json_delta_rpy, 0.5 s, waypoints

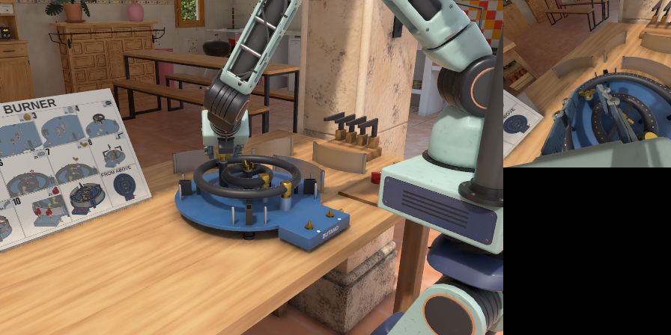R 500 233 133, 68 -43 -60, -54 -84 0, 46. Base. Camera -341 820 462, 73 -59 -34, -63 -78 0

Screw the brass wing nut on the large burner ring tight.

{"arm": {"position": {"x": -3.0, "y": -0.7, "z": 17.4}, "rotation": {"roll": 13.3, "pitch": 18.4, "yaw": -18.1}, "grip": 0.05}, "base": {"forward": 0.0, "left": -0.1, "turn_left": 0.0}}
